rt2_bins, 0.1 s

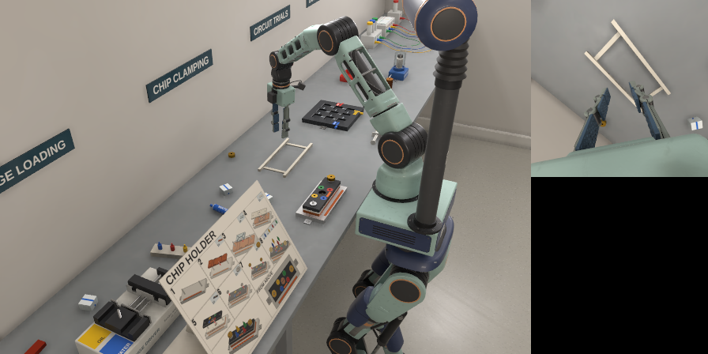R 553 -257 116, 5 -2 -100, -90 43 -6, 45. Base. Camera -241 1247 1011, 42 -73 -55, -88 -48 -4

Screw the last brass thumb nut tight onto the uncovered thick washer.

0 141 135 127 125 126 161 172 128 128 128
